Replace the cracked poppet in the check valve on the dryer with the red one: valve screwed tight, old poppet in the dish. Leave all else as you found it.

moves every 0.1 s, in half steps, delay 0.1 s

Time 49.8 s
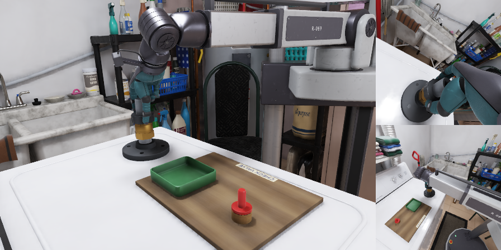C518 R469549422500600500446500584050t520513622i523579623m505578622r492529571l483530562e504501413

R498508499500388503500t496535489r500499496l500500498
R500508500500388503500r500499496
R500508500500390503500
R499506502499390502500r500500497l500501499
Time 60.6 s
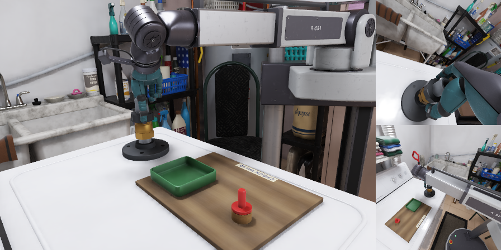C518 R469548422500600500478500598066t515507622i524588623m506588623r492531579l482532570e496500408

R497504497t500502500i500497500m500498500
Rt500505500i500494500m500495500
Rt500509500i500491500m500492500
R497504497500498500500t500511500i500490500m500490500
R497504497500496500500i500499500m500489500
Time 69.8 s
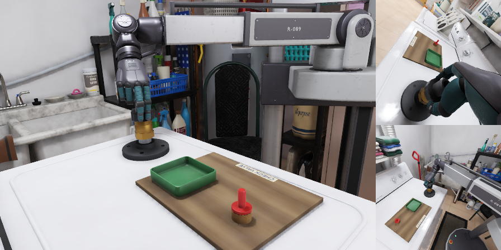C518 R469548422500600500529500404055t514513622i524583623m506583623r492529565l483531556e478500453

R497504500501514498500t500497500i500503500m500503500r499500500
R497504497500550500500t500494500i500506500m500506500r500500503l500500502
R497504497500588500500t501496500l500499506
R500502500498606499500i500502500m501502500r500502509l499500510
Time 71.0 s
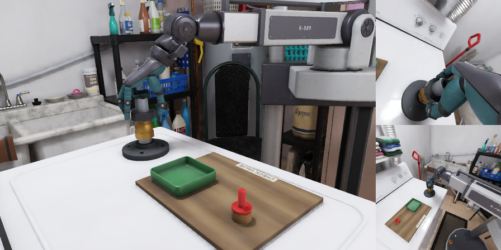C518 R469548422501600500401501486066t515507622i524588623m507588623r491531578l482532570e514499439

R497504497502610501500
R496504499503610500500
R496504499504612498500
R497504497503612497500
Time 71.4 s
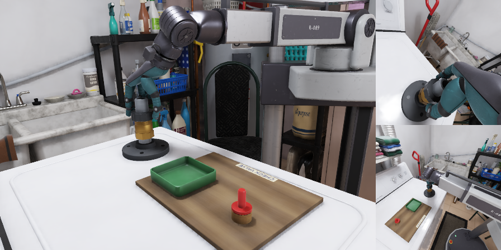C518 R469548422500600499421501561066t515507622i524588623m507588623r492531578l482532570e510499421

R498504496501604498500
R497502497501568498500
hold
R498504499503504497500
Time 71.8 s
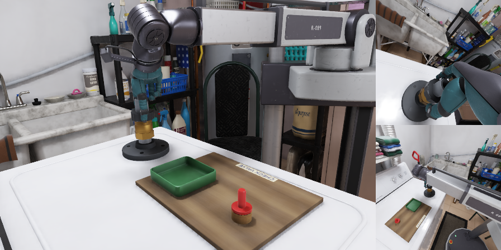C518 R469547422499600499477501597066t515507622i524588623m507588623r492531578l482532570e496499409

hold
Rt500502500i500499500m500498500
Rt500505500i500496500m500495500
Rt500509500i500492500m500492500
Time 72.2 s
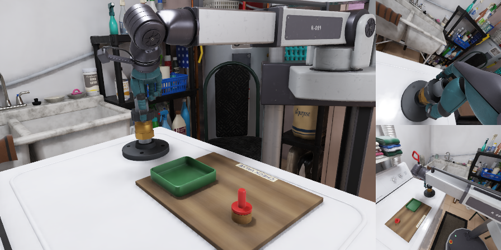C518 R469547422500600500479500598065t515507622i524588623m507588623r492531578l482532570e495499408

R497504500500498500500t500511500i500490500m500490500
R497504500500496500500t500502500i500489500m500489500
R498504499500494500500i499501500m500499500
R497504497500486500500t500509499i499499500m500497499r500499497l501500498
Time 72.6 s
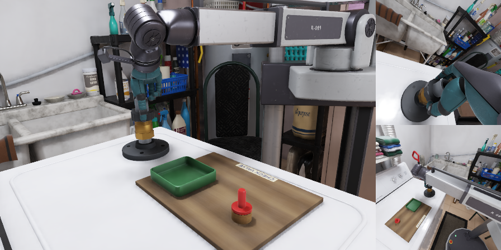C518 R469547422500600500477500597054t515511623i524580623m507580624r492531578l482532570e496499408

R498504496500450500500t500518497i499497500m499495498r500499496l502499496
R497504497500414500500t500518497i500493500m500492498r500499496
R498502499500394500500t501519496i500490499m500488497r500499496l502499496
R497502500500390503500t500518497r500499496l501499496
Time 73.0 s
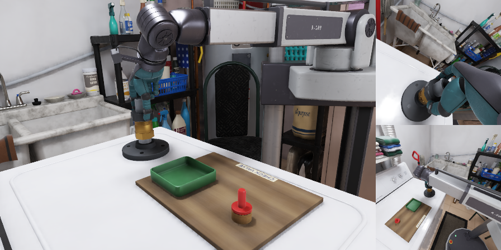C518 R469548422501600500447500585053t516513622i524581623m506581623r492531575l483531567e503499413

R498502499500388503500m500488498r500499496l501499496
R498502499499388502500r500499496l501499496
R498502499499390502500r500499496l501500496
R500502500499390502500r500499496
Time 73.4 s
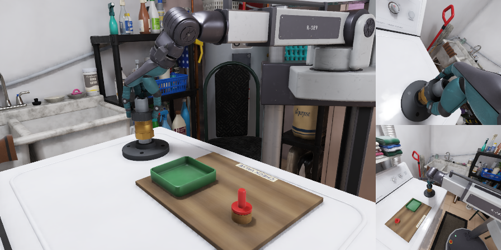C518 R469548422501600501402501521052t516513622i524580623m506580623r492529571l484530562e514499430

R500502500499390502500r500499496
R497502500499390502500r500500496l500501498
R497502500499390502500
R497502500497390500500
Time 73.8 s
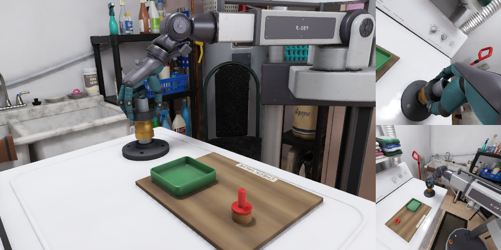C518 R469547422501600502416501445052t516514622i524581623m506581623r492528567l484531558e509499447

R497502500497388500500r500500497
R497502500498388499500
R497502500498388499500
R496500499500396497500
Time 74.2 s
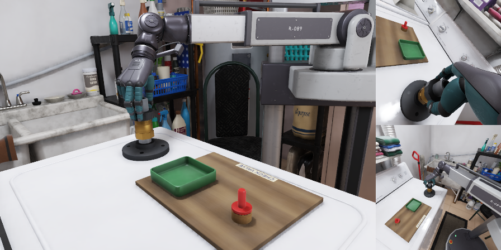C518 R469547422499600501480501402052t515514622i524581623m506581623r492529565l483531557e492499454

R496500499500434497500
R496502499498474496500
R497502500
hold
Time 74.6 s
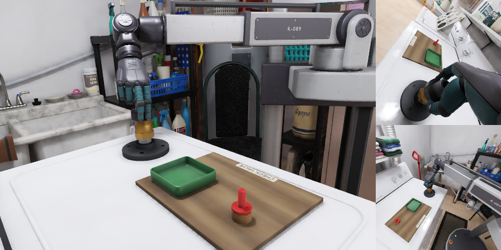C518 R469547422499600500529500404052t516513622i525581623m507581623r492529565l483531557e478499452

Rt500513498i499493500m500491498
Rt500505499i500498500m500497499r500500499
Rt500499500i500501500m500501500r500500501
R497502500500502500500r499500500
R498502499500504500500t500499500r500500499
R498502499500506500500t500499500i499500500m500501500r500500499
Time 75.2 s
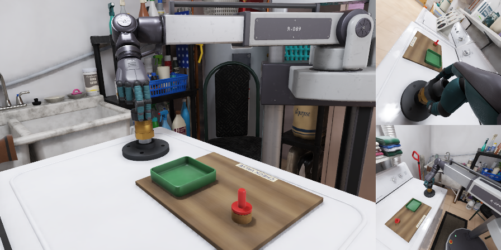C518 R469547422500600500529500404055t516512622i525583623m507583623r492529565l483531557e478499453

R497502497500514500500t500496500i500502500m500502500
R497504497500550500500t500493500i500507500m500506500r500500503l500499503
R498504499500586500500t500495500i500506500r499501505l499500505
R500504500498606499500t499498500i499503500m500503500r499501505l499501510
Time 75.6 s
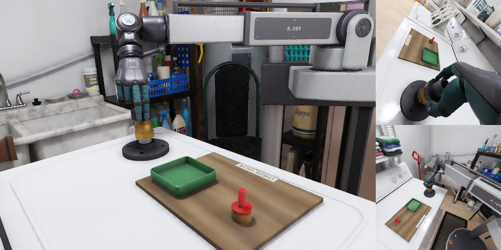C518 R468547422500600500513500401062t516509622i525585623m507585623r492528566l483531557e482499454

R498504499498610499500m500500499
R497504497500610500500r500501503l500501504
R498504499502612501500i500499500r500501503l500501502
R500504497500612503500r500501503l500501502
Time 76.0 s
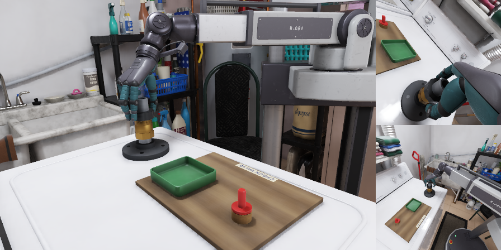C518 R469547422502600500440501420067t515506622i524589623m507588623r492530572l482532565e501499453

R498504496500610503500r500501503l500501502
R498504496502610501500r500501503l500501502
R497504497502612501500
R496504499502612501500r500500502l501500503
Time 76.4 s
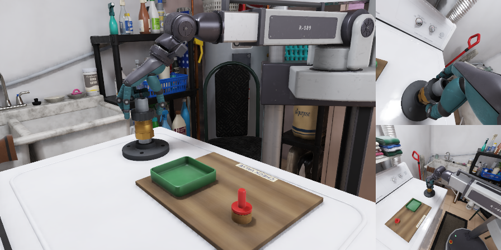C518 R469547422501600500401501487066t515507622i524588623m507588623r492531576l482533568e514499439

R496504499502610501500
R497504497503610500500
R497504497501612498500l500500501
R497504497503612497500
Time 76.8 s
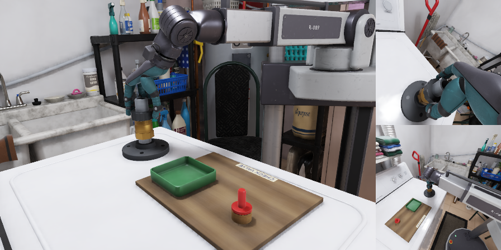C518 R469547422500600499421501561066t515507622i524588623m507588623r492531578l482533570e510499421

R497502497503604497500
R497502497504566498500
hold
R498504499501504498500
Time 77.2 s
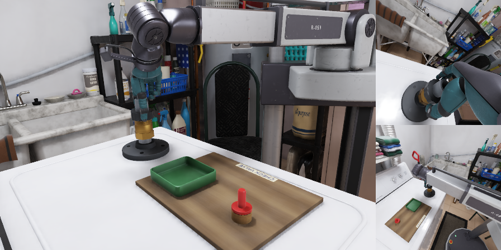C518 R469547422499600500477500597066t515507622i524588623m507588623r492531578l482532570e496499409

hold
Rt500502500i500497500m500498500
Rt500506500i500493500m500495500
Rt500509500i500491500m500491500
R498504499501498498500t500511500i500489500m500489500
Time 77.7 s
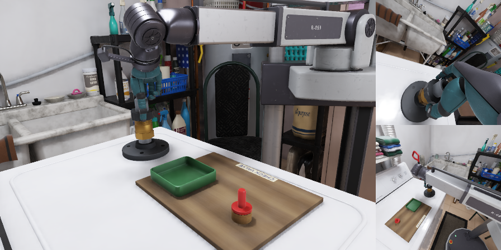C518 R469547422500600500478500598062t515509622i524585623m507586623r492531578l482532570e496499408

R498504499500496500500t500499500i500494500m500489500
R497504497500494500500t500502499i499498500m499500500
R498504496500486500500t500510498i499495500m500498499r500499496l501499498
R498504496500450500500t500519497i499493499m500495498l501499496
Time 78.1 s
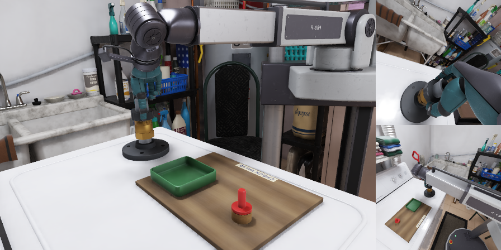C518 R469547423500600500476500597054t515510622i524579623m506579623r492531578l482532570e496499409

R498504499500414500500i499491499m500492498r500499496l502499496
R498504499500394500500t501518497i499487499m500489498r500499496l502499496
R498502499500390500500r500499496l502500496
R498502499499390502500t500518497r500499496l501499496
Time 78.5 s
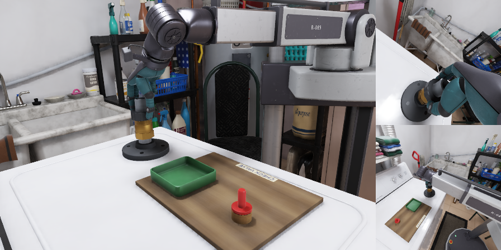C518 R469547422501600500431500572052t516513622i524580623m506580623r492530574l483531566e507499417

R498502499499390502500r500499496l501499496
R500502500500388503500r500499496l500499496
R500502500499388502500r500499496
R500500500499390502500r500499496
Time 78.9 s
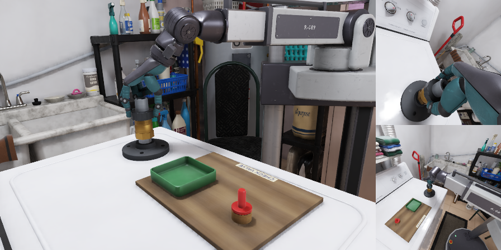C518 R469547422501600501400501501052t516513622i524580623m506580623r492529570l484530560e514499435

R497500500499390502500m500489498r500500496l500501499
R497500500497390500500
R497500500497390500500
R497500500497390500500r500500497l500501499
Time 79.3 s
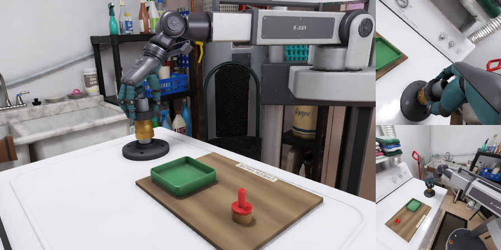C518 R469547422500600502429501430052t515513622i524580623m507581623r492528566l483530558e506498450

R497500500498388499500
R497500500498388499500
R496500502498396499500
R496500499500434497500
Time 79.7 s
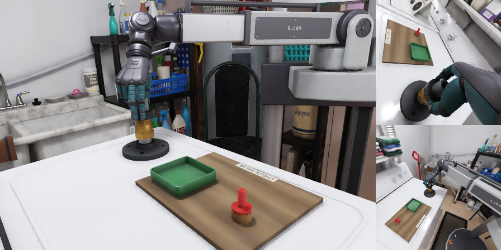C518 R469547422499600501500501400052t515513622i524580623m507581623r492528564l483531556e486498454

R496502499500474497500
R498504499500494497500
hold
hold
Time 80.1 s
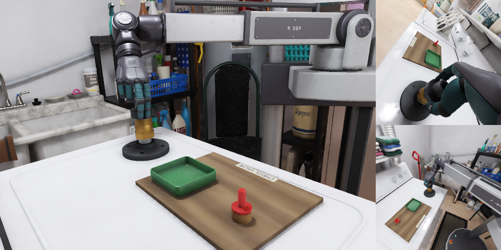C518 R469546422499600500530500405052t515513622i524579623m507580623r492528564l483531556e478498453

Rt500514498i499491500m500492499
Rt500505500i500497500m500497500
R497506497t500499500i500501500m500501500r500500501
Rr500500501
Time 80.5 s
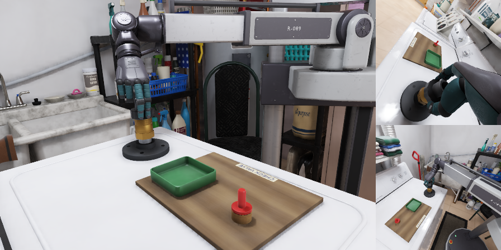C518 R469546422500600500530500405053t514512622i524580623m507581623r492528564l483531556e477498452

R497506500t500499500i500501500m500501500r500500499
R497504500500506500500r500500499
R497504500500538500500t500497500i500503500m500503500r499500500
R497504497500566500500t500494500i499507500m500507500r500500503l500499504
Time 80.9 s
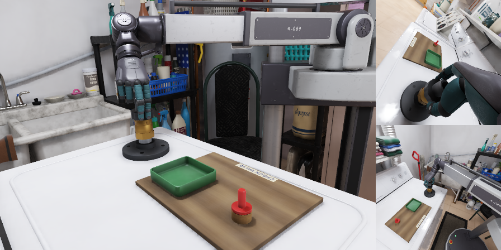C518 R469547422500600500528500404056t515511622i524582623m507583623r492528564l483531556e478499453

R498504499500552500500t500493499i499509499m500509499r500501506l500500508
R498504499500522500500r500501505l500500506
Rm500503500r499502508l500501508
hold
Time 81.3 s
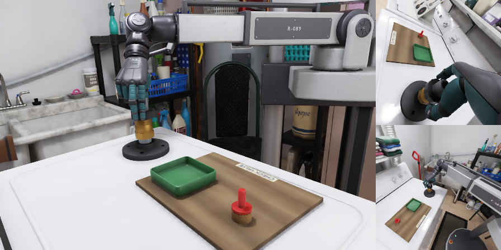C518 R469547422500600500497500400072t515504622i523591623m507591623r492529570l483531562e486499455

Rr499502505l499501504
Rr500501503l500501502
Rl500501502
Rl500501503
R497500497i500498500m499499499l500500503
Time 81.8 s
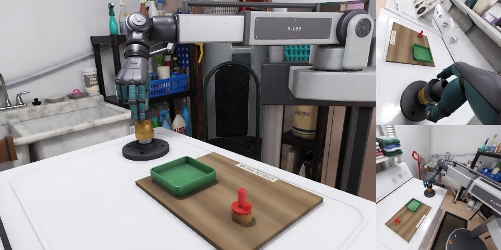C518 R469547422500600500496500400073t514503622i523591622m507592623r492531578l482532568e486499455

R497488497t501504501i500495501m499495500
R497476497t501507501i500492501m500492500
R498472496t500510500i500490500m500490500
R497474495t500509500i500490500m500489500
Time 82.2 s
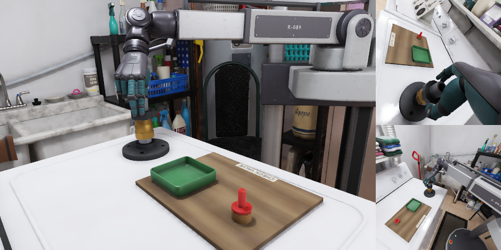C518 R469543422500600500496500400062t515508622i523585623m506586623r492531578l482532570e486496455

R495484496t500507500i500492500m500489500
Rt500506500i500492500m500489500
R498504499t500506500i500491500m500489500
Rt500507500i500492500m500489500
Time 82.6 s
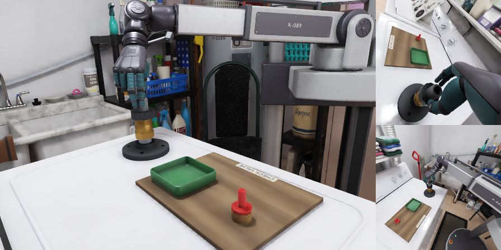C518 R469540422500600500496500400041t515517622i523574623m506572623r492531578l482532571e486493454

Rt500507500i500493500m500495500
Rt500508500i500493500m500496500
Rt500500499i500497499m500498499
Rt501510497i500493499m500492497r500500498l501500499
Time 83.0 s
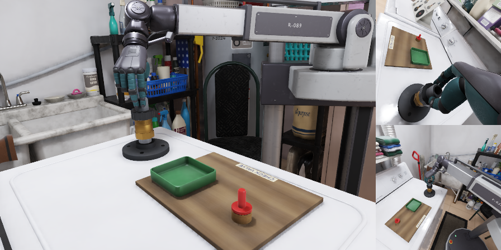C518 R469540422500600500496500400027t515523623i523566623m506566623r492531578l482532571e486493454

Rt502521493i499489497m499487495r500499496l501499496
Rt503529489i498486496m499485493l502499496
Rt502525492i498489497m499487495r500499496l502499496
Ri498488497m500487495r500499496l502500496
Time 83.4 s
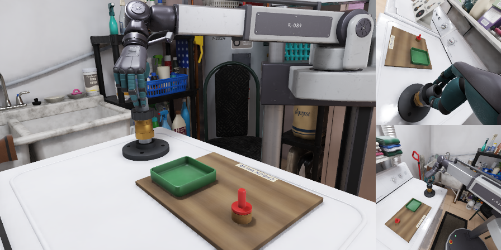C518 R469540422500600500496500400024t516524621i524564623m506563622r492530575l483531567e486493454

R497496497i498487497r500499496l501499496
R497486497r500499496l501499496
R498472499r500499496l500499496
R500460500i498488497r500499496
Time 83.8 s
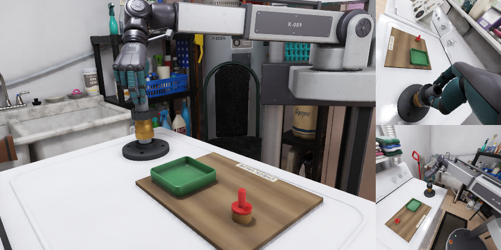C518 R469537422500600500496500400024t515524622i524563623m506563623r492529571l484530562e486491454

R508448499t502523492r500499496
R523444498i498489497r500499496l501501498
R555462499t502525491i498487496m499486494r500500496
R585490501t502528490i498486496m499485494l500501499
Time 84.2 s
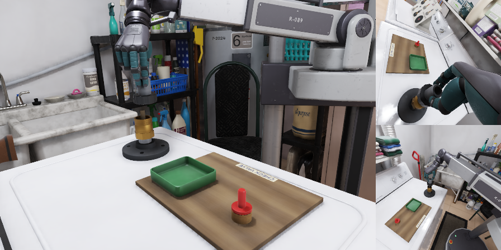C518 R472526422500600500496500400024t516524622i523563623m506563623r492528567l484530558e488482454

R601512501t503532487i498483495m499483492r500500497l500501499
R595526502t503533486m500482492r500500497
R571556500
R543584499t503532487r499501498
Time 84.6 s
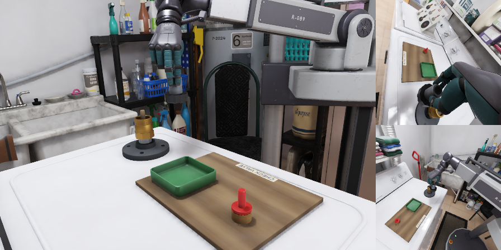C518 R493528422499600500496500400023t516524622i524563623m506563623r492528564l483531556e508483456

R517600499t502531488m499483492
R501602498t502529489i497485495
R496592499t502527490i497486496m499484493
R496580499t502526491i497487497m499485494
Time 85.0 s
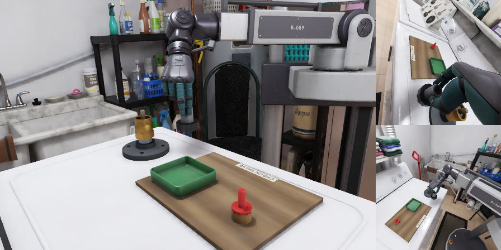C518 R497549422500600500497500400024t515524622i524563623m507563623r492529564l483531556e514498456

R498562499t502525492
R498548499t502524492m499486494
R498532499t502523492i498489497m499487494
R497520500t502522493i498491498m499489495
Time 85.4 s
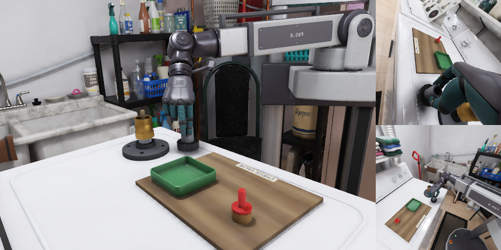C518 R497560422500600500497500400024t515523622i524562623m507562623r492529564l483531556e514509456

Rt502521494i499492498
hold
R497506497t503523492i499491497
Rt503524492m500489495
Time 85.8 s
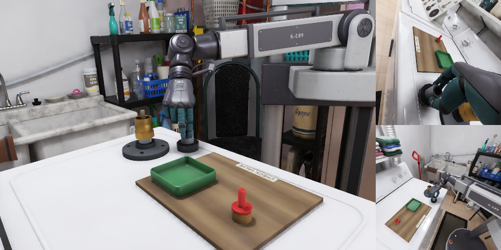C518 R497562422500600500497500400024t515523622i524562623m506562623r492529564l483531556e514511456

Rt502519495i498492498m500491496r500500499
Rt500506499i499497500m500497499
Rt499499500i500499500m499500500r499500500
Rt499499500i500499500r499500500
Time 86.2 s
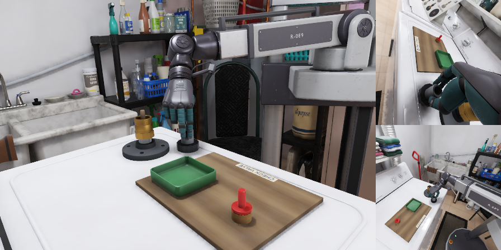C518 R497562422500600500497500400026t516523622i524564623m506563623r492529564l483531556e514511456

Rt499499500i500501500m500501500r500500499
Rt500499500r500500499
R498500499t500497500i500504500m500504500r500500501l500500501
R498484499t500495500i500510500m500510500r500500503l500499504
R498466499t500493500i500513500m500513500r500501506l500499507
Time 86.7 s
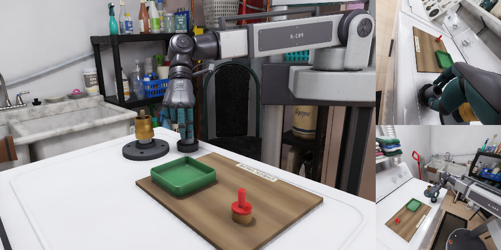C518 R497561422500600500497500400032t515519622i524566623m506566623r492529565l483531556e514511456

R498446499t500492500i500513500m501512500l500500505
R494434498t500491500i499511500m501511500l500501509
R480424499t500493500i499508500m500508500r500501503
R459424499t500497500r500501503l500501505
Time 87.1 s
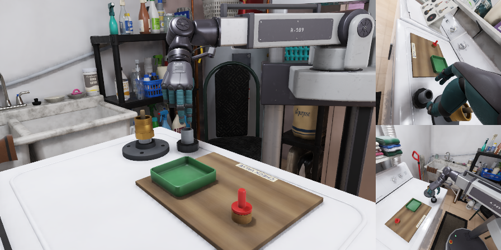C518 R496548422500600500496500400057t515510622i524582623m506581623r492530572l482531564e514502456

R429450501r499501503l500502504
R409482499t500502500r499501503l500501502
R405500498l500501502
R415506499r500500502l500500502
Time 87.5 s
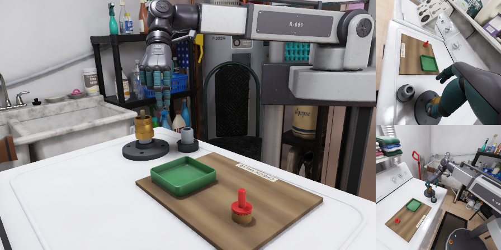C518 R481539422500600500497500400061t515509622i523585623m506585623r491531576l482532569e501493456

R432508500
R449506499
R470504498
hold
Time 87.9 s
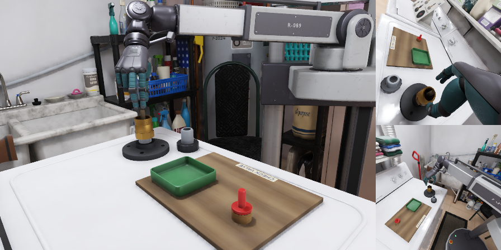C518 R469540423500600500497500400060t515510622i523585623m506585623r491531578l481532570e487493455

hold
hold
hold
Rt500498500i499503499m500496499
Rt500492500i497509498m499483495
